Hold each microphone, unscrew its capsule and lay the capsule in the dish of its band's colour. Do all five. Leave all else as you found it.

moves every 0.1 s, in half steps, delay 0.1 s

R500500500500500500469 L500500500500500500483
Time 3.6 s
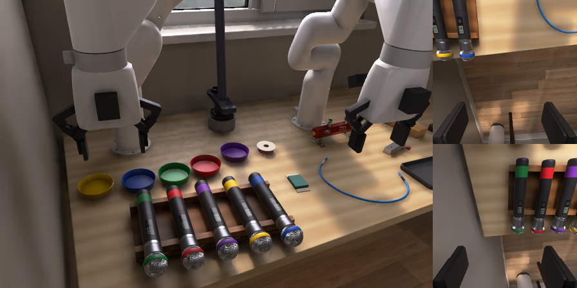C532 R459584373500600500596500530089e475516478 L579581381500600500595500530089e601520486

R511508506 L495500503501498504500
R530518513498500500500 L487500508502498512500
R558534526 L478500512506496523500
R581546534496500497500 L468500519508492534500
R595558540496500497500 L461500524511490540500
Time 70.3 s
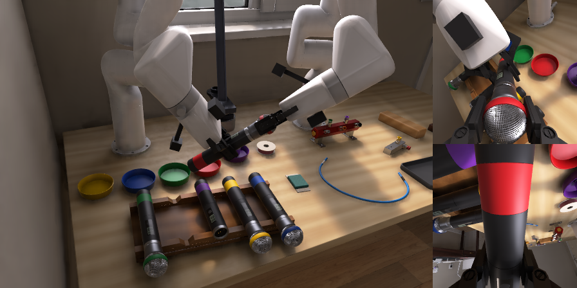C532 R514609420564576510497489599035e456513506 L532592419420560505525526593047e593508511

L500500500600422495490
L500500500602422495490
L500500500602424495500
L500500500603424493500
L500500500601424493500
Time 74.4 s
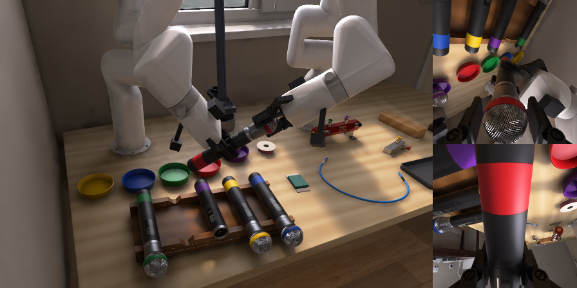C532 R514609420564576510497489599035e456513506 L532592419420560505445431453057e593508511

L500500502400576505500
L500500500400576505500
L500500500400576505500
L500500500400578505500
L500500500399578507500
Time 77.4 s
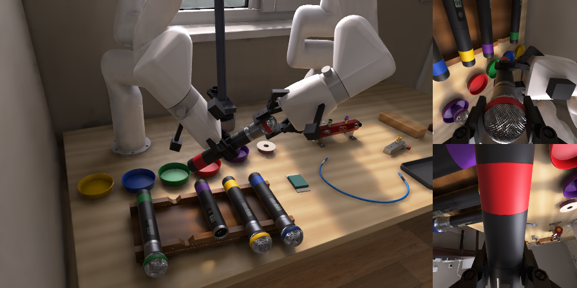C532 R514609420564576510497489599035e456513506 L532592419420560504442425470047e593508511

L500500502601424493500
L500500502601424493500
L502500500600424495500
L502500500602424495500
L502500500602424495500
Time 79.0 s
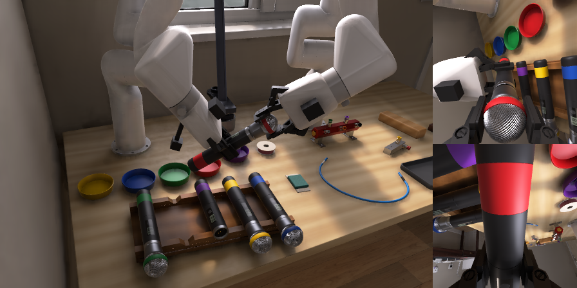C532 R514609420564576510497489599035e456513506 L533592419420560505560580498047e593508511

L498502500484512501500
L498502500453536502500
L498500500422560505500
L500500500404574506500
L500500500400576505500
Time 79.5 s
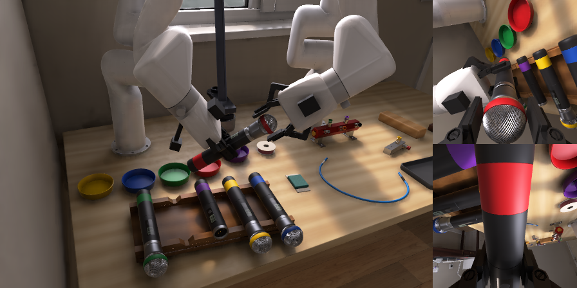C532 R514609420564576510497489599035e456513506 L533592419420560505554574461057e593508511

L500500500400576505500
L500498500397576507500
L500500500400576505500
L498500500398578505500
L500500498398578505500
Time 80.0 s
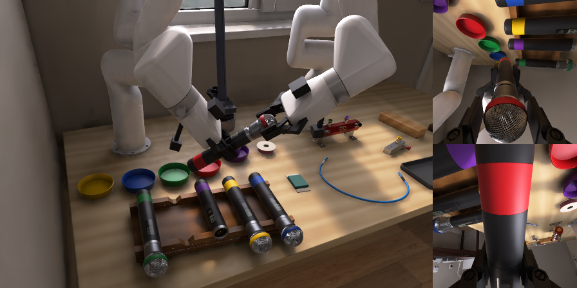C532 R514609420564576510497489599035e456513506 L533592419420560504500507400057e593508511

L502500498400576505500
L500500500399576507500
L500500502399578507500
L500500500400576505500
L500500500400576505500
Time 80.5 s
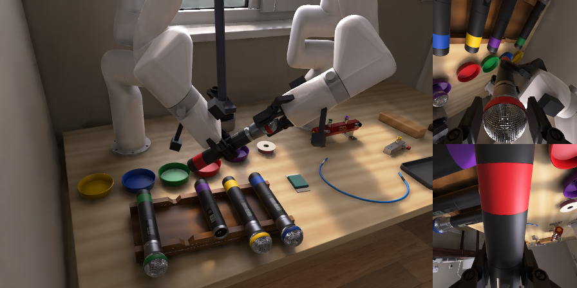C532 R514609420564576510497489599035e456513506 L533592419420560505445431453057e593508511

L500500500400576505500
L500500500400576505500
L498500502397578507500
L500500500399576507500
L502500500400576505500
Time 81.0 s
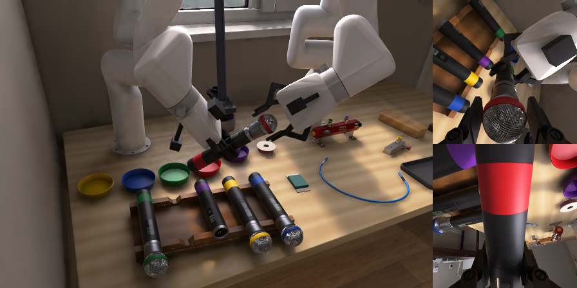C532 R514609420564576510497489599035e456513506 L532592419421561505453434559057e593508511

L500500500400576505500
L500500500398578505500
L500500500400576505500
L500498500400576505500
L500500500406572506500
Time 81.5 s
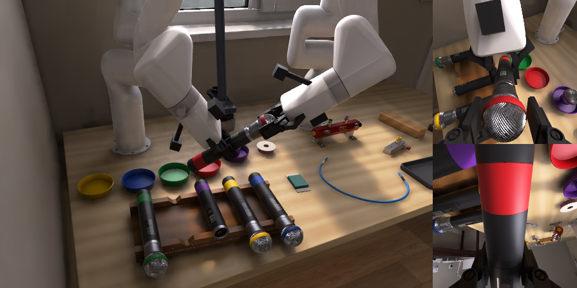C532 R514609420564576510497489599035e456513506 L533592419421561504514511598057e593508511

L500502500439548504500
L498500500475520502500
hold
L502500500
hold
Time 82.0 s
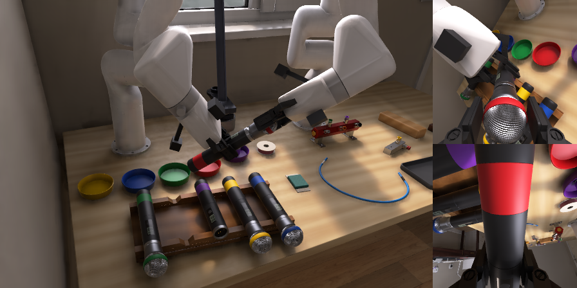C532 R514609420564576510497489599035e456513506 L532592419420560505544552573057e593508511

L500500500502498500460
L500500500506494499460
L500500500529478497460
L500500500563452496460
L500500500590432495490
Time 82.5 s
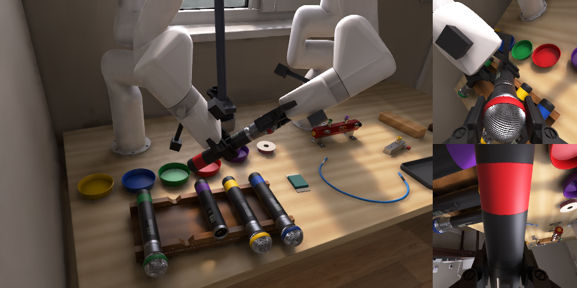C532 R514609420564576510497489599035e456513506 L533592419421561504539546580047e593508511

L500500500598426494490
L500500500598426494490
L500500500598424494500
L500500500600424495500
L500500500600424495500
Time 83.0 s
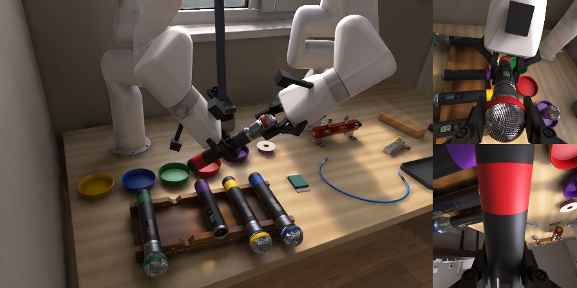C532 R514609420564576510497489599035e456513506 L533592419420560505480467592047e593508511

L500500500600424495500
L500500500599424492500
L500500502599424492500
L500502502601424493500
L500502500600424495500
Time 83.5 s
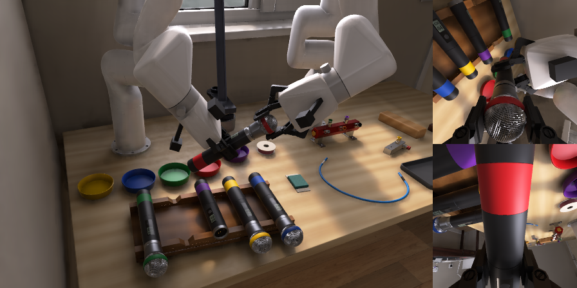C532 R514609420564576510497489599035e456513506 L533592419420560504440420507047e593508511

L500502500600426495500
L500500500599426492500
L500500500599426492500
L500500502601424493500
L500500502600424495500
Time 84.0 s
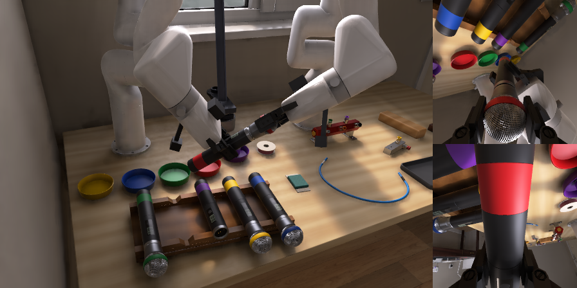C532 R514609420564576510497489599035e456513506 L533592419420560504466461414047e593508511

L502500500598426494500
L502498500600426495500
L502498500600426495500
L504498501600426495500
L504496499600426495500
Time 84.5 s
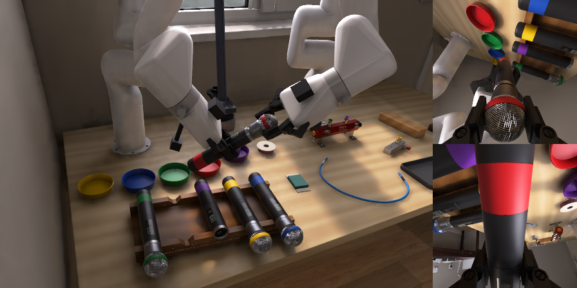C532 R514609420564576510497489599035e456513506 L533592419420560504530545416047e593508512

L506494499600426495500
L504496499580440495500
L502496500541470497500
hold
hold
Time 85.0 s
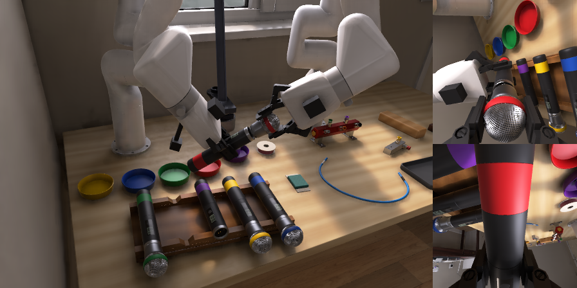C532 R514609420564576510497489599035e456513506 L534591419420560505560579488047e593508512

hold
R485506495503504505500 L512490504494502497500
R470514487507510509500 L518484511489506494500
R458516475515524519500 L509488520472518483500
R457512466520538528500 L488508533462530473500
R460506459521544532500 L464520543455538468500
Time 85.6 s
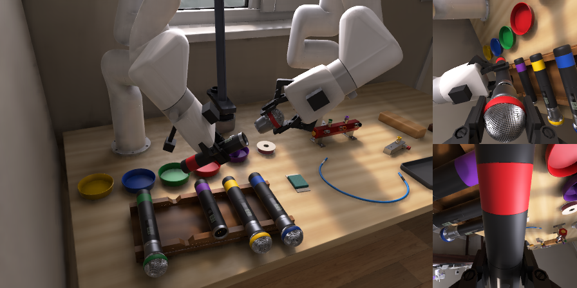C532 R509612417560580509506484598035e457513504 L537589421424565503563575478047e593507516

R461504453519544532500e527504482 L456528545455540466500
R460502447517546529500e529502474 L443538551457542464500
R462504447515546529500e527502472 L438542553459542465500
R464506447513546529500 L432548553465544466500
R466506448509544528500 L433550552467544466500
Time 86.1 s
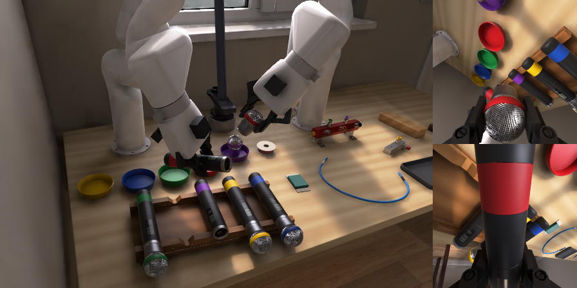C532 R498613405540592504549475583035e463513499 L525597432446584498563539433047e590506526

R468510448508546528500 L431554551471546465500
R470514450506548527500 L431558551473548465500
R473520453504550525500 L435558548478550464500
R475524457502548525500e553524476 L440558545478552462500
R480532464500544522500e558530479 L449554536482552462500
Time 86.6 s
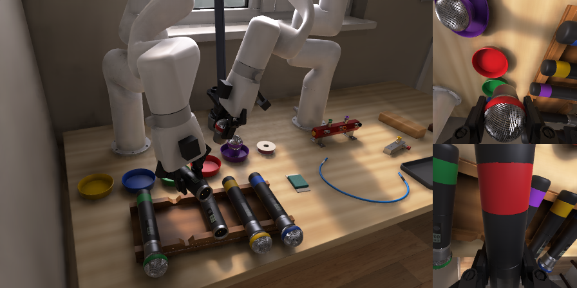C532 R490616392518598499583485554035e470514490 L508611445472596494535504406047e586507521

R485540471499538520500e556532481 L459552530486550465500
R489542482498526514500e538524480 L473542518490536474500
R496538489 L486532510495522483500
R499522496 L495518503
R500508500
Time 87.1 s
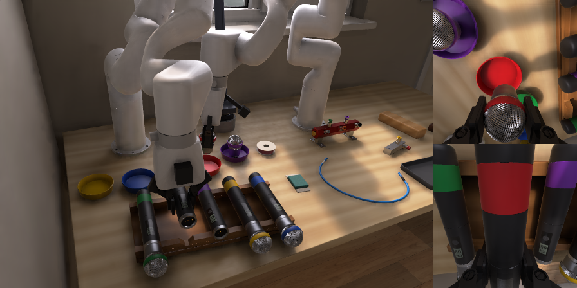C532 R487626386504600496596498529035e481520484 L499622451495599488499488401047e580511508

hold
hold
hold
R500512500 L500512500
R500526500500502500500 L500526500
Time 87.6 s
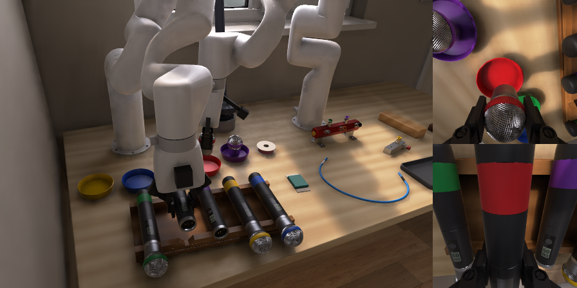C532 R487627386504600496596498529035e481520484 L499623451496599488498488401047e579511507

R500540502 L502542502
R500544502 L500546502
R498542502 L500546502
R500532502500500500500 L500538500
R500520500 L498522500
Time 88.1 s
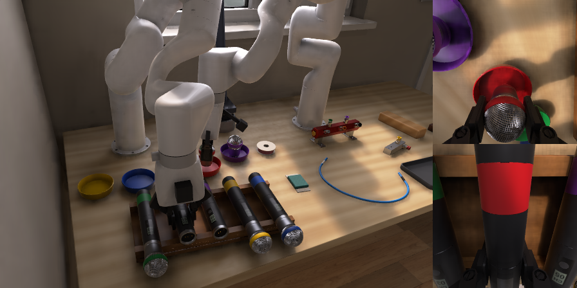C532 R487637386504600496596498529035e484523480 L499634451496599489498489401047e576514501

R502512500 L502516502
hold
R500500500
hold
L500500500
hold
R500500500500500500523 L500502500500500500525
hold
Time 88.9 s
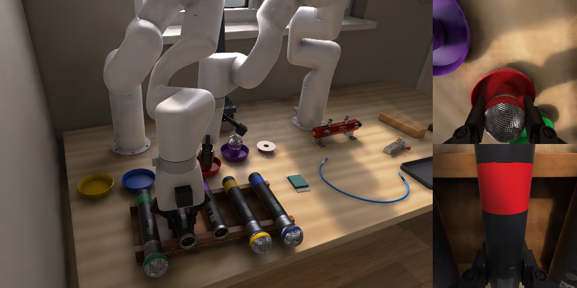C532 R487639386503600496596498528035e485524478 L499636452496599488498488401047e575515500

hold
hold
hold
hold
hold
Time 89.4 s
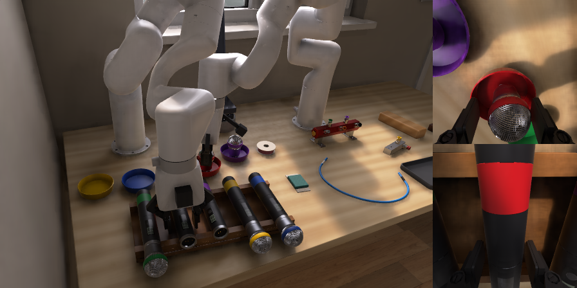C532 R487639386504600496596498528057e485524478 L499637452496599488498488401070e575515499

hold
L498500498
L497500493
R500490500 L497484491
R498472500 L501460496
R492450497 L503422496500504502500
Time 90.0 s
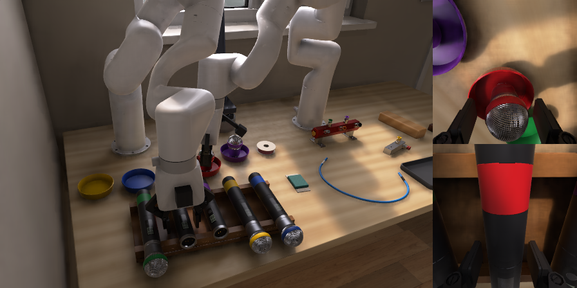C532 R487639386503600496596498529058e485524478 L499636451496599489498489401072e575515499

R483432495 L513394496501510506500
R479432494502500500500 L518388487502522514500
R475444494504500501500 L519406481502540525500
R473462493506500503500 L523428473501550531500
R471474491 L524438466496554536500
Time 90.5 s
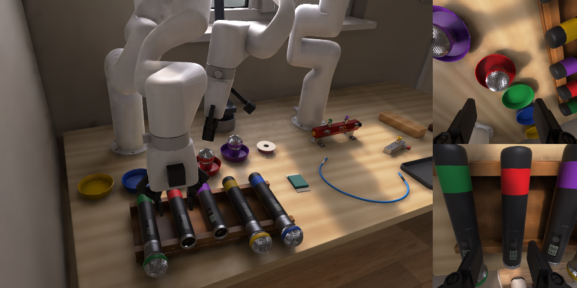C532 R483624385503600497596498529058e480520484 L502613448484598490484487402072e584508516

R469480491504500503500 L525442460491554539500
R467488492506500503500 L528452454487552540500
R469494491 L529456448483552542500
R471504493504500503500 L532458441479552543500
R471508493504500503500 L535462437474552544500
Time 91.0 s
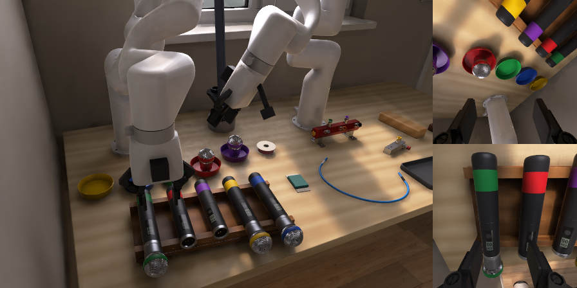C532 R475620383501600500596499529058e479519481 L508599438450587497448468421072e588507524

R475514494506500503500 L540466432470550546500
R479516494 L538468431468546547500
R488518498504500501500 L537476437476534536500
R492516499 L529484450486520522500
R498510498 L517490470492508511500
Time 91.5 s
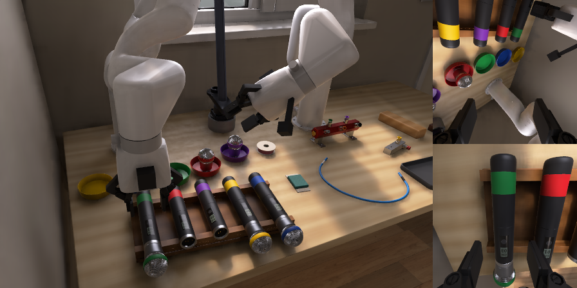C532 R469623382500600504596499528058e479519476 L518590422422563504442431457072e591508512

L508498487497502504500
hold
hold
hold
hold
R500520500500500502500e499500492
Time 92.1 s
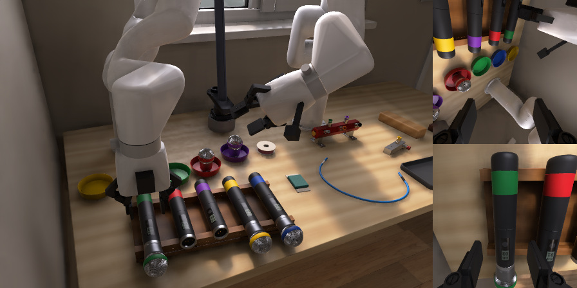C532 R469625381500600504596499528058e479519475 L520589418420559506444427461072e591509509

R500540500
R500560502
R498564500
R500554502
R500534500
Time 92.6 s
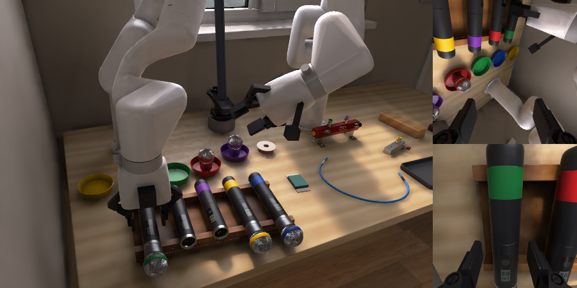C532 R469635381499600504596500528058e482521470 L520589418420559505443427461072e591509509

R500516498
hold
R500500500
hold
hold
R500500500500498500460
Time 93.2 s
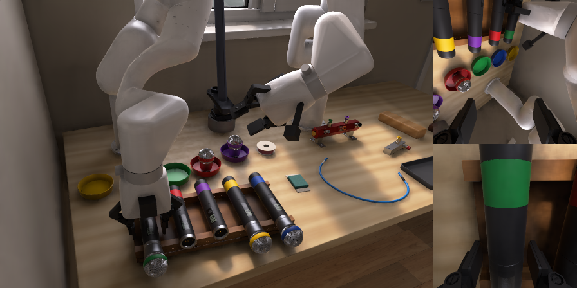C532 R469640381499600504596500528058e483523468 L520589418420559506443427461072e591509509

R500500500500498500460
R500500500500500500460
R500500500500500500460
R500500500500500500460
R500500500500500502463
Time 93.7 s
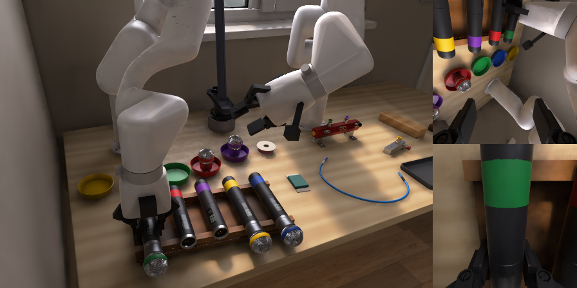C532 R469640381499600504596500529037e483523468 L520589418420559506443427461072e591509509

hold
hold
R498486500 L500500500492508501500
R500460502 L500500500473520502500
R505428505498498498500 L500500500451536504500
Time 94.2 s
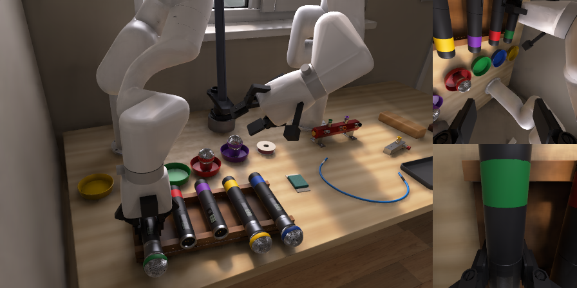C532 R469639382498600504596501529035e483523468 L520589418420559506443427463072e591509509

R510404514501496496500 L500500502426554506500
R512402524502484490500 L500500500416562506500
R519418532503464480500 L500500500416562506500
R522442540505448472500 L500500500420560507500
R523458542503442470500 L500500500424556505500
